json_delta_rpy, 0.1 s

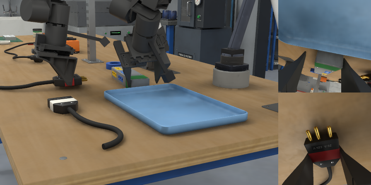R 414 -186 23, 15 -3 -99, 10 99 -1, 54. L 251 -60 25, -18 -59 -79, 98 -20 -8, 75. Camera 747 798 243, -48 -84 -24, -87 49 0

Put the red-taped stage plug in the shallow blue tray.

{"right": {"position": {"x": -1.4, "y": 2.6, "z": 1.6}, "rotation": {"roll": -0.2, "pitch": 0.1, "yaw": -0.4}, "grip": 0.59}, "left": {"position": {"x": 11.3, "y": 13.1, "z": 7.9}, "rotation": {"roll": 0.2, "pitch": 0.1, "yaw": 2.3}}}
